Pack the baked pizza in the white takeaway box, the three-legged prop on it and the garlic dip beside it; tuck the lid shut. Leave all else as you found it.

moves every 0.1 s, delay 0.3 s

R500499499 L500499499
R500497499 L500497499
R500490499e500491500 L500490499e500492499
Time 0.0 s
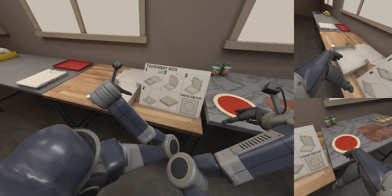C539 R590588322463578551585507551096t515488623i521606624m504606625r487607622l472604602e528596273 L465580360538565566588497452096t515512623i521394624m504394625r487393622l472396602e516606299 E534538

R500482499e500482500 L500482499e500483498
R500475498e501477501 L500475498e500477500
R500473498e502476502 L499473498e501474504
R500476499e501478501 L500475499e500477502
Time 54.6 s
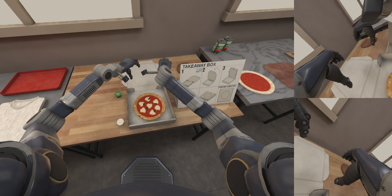C555 R523618386511587549507450587072t515505625i521591625m504593625r487594622l472595607e576610291 L479617385529586541450550430073t515497626i521411625m504407625r488408621l472408608e401599288 E500554

R476510443497479490500t500510500i500489500m500488500r500488500l500486501e513509481 Lt500490500i500504500m500505500r500505500l500504500
R476510442496478489500t501502500i500499500m500499500r500493500l500493500e512506483 Lt500490500m500505500r500502500l500503500
R476510442496478489500t500499500i500498500m500498500r500498500l500499500e511503487 Lt500497500i500504500m500501500
R476510443497479490500t500499500r500497500l500498500e509501492 Lt500499500i500501500m500502500
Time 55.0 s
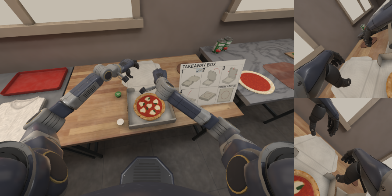C555 R513622363509587548475455586044t515517625i521576625m504577625r487579622l472579610e582615282 L479617385529586541450550430053t515489624i521422625m504421625r488422621l472418609e401599288 E500554

R478510446497481491500t500504499i500496499m500496499e507498497 Lt500498500i500501500
R482508454497484492500t500503500i500497500m500497500l500498500 Lt500493499i500503499m500503499
R485506463497487493500t500503500i500499500m500499500 Lt500498500i500501500m500501500
R490505475498491495500t500507499i500497500m500499500 Li500498500
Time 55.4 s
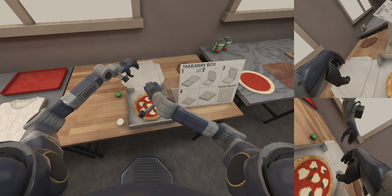C555 R502626339507588547444465575041t515518624i521574625m504575625r487574622l472576610e586616277 L479617385529586541450550430046t515485624i521425625m504423625r488423621l472421609e401599288 E500554

R494503485499494497500t500502500i500499500
R497501492t500499500
Ri500501500
hold
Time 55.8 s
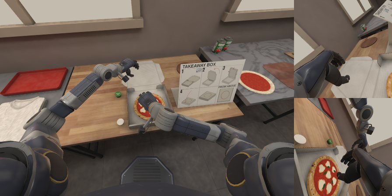C555 R497629327507588546431471566033t515524624i521571625m504573625r487573622l472576610e586616278 L479617385529586541450550430043t515482624i521424625m504424625r488423621l472421609e401599288 E500554

hold
Re502496504
Re507484515
Re510472526
Re510465530
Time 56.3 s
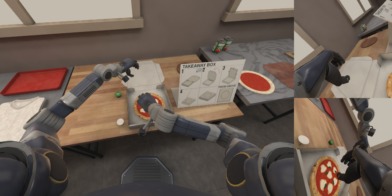C555 R497629327507589546430471566036t515521624i521572625m504573625r487573622l472576610e586615279 L479617385529586541450550430044t515483624i521424625m504424625r488423621l472421609e401599288 E500554

Re507462529
Re504461528
Re501460526
Re498460524
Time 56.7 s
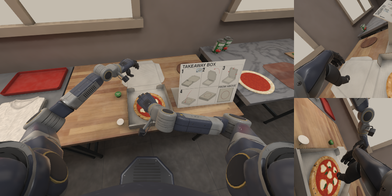C555 R497629327507589546430471566036t515521624i521572625m504573625r487573622l472576610e590601290 L479617385529586541450550430044t515483624i521424625m504424625r488423621l472421609e401599288 E500554

Re495458523
Re493457521
Re490457518
Re487457516
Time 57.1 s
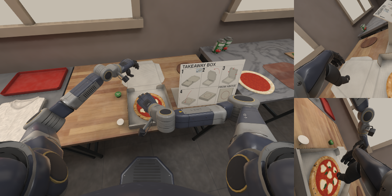C555 R497629327507589546430471566036t515521624i521572625m504573625r487573622l472576610e589584301 L479617385529586541450550430044t515483624i521424625m504424625r488423621l472421609e401599288 E500554

Re484457514
Re482458510 L500499499
Re480459509
Re476459507
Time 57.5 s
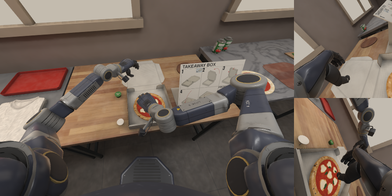C555 R497629327507589546430471566036t515521624i521572625m504573625r487573622l472576610e583565308 L479617385529586541450550430044t515483624i521424625m504424625r488423621l472421609e401599288 E500554

hold
hold
hold
hold
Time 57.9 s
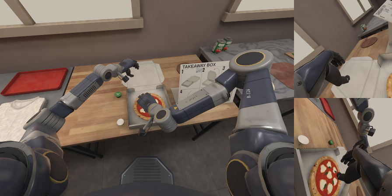C555 R497629327507589546430471566036t515521624i521572625m504573625r487573622l472576610e576552311 L479617385529587541450550430044t515483624i521424625m504424625r488423621l472421609e401599288 E500554

hold
B501500501
B506499503
B513497508
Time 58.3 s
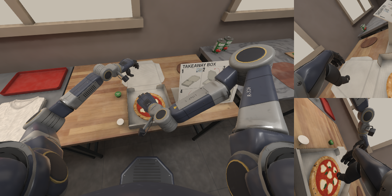C555 R497628327507589546430471566036t515521624i521572625m504573625r487573622l472576610e576551311 L479616385529586541450550430044t515483624i521424625m504424625r488423621l472421609e401599288 E500554

B522495513
B530494518
B538493522
B543492525
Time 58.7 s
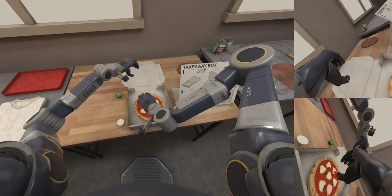C554 R497628327507588546430471566036t515521624i521572625m504573625r487573622l472576610e576552314 L479616386529586541450550430044t515483624i521424625m504424625r488423621l472421609e401599290 E500554

B548491528
B551490530
B554490532
B555490532
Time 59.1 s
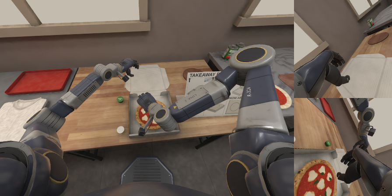C555 R497629327507589546430472566036t515521624i521572625m504573625r487573622l472576610e575552315 L479616386529587541450550430044t515483624i521424625m504424625r488423621l472421609e401599290 E500554

B555490532
B553490531
B549490529
B544491527
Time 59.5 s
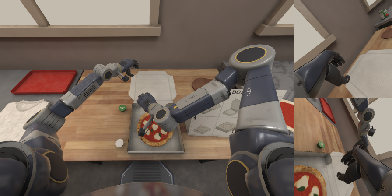C555 R497628327507589546430472566036t515521624i521572625m504573625r487573622l472576610e575552315 L479616386529587541450550430044t515483624i521424625m504424625r488423621l472421609e400599290 E500554

B539492524
B533494519
B526495514
B517496510
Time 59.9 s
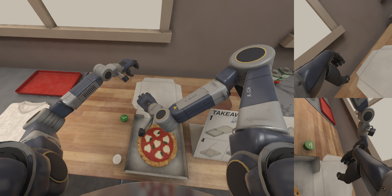C555 R497629326507589546430472566036t515521624i521572625m504573625r487573622l472576610e575551313 L479616385529587541450550430044t515483624i521424625m504424625r488423621l472421609e400599288 E500554

B508498506
hold
hold
hold
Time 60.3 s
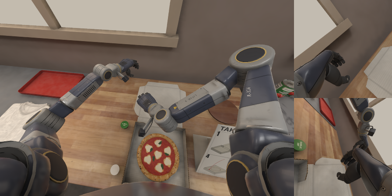C555 R497629326507589545430472566036t515521624i521572625m504573625r487573622l472576610e575551310 L479617385529587541450550430044t515483624i521424625m504424625r488423621l472421609e400599286 E500554

hold
hold
hold
hold
